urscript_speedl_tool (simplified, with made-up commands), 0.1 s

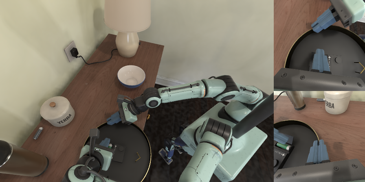R -80 569 244, -76 61 -21, -27 0 96, 4. L -83 550 144, 13 77 63, 97 3 -25, 0. Camera 626, 6 80 59, 100 -7 0

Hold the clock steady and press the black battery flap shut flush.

right: speedl(in_tool([0.000, 0.000, 0.000, 0.00, 0.00, 0.00]), a=5)
right: rq_move(254)
left: speedl(in_tool([-0.013, -0.107, 0.001, 0.04, -0.10, 0.05]), a=5)
left: rq_move(255)
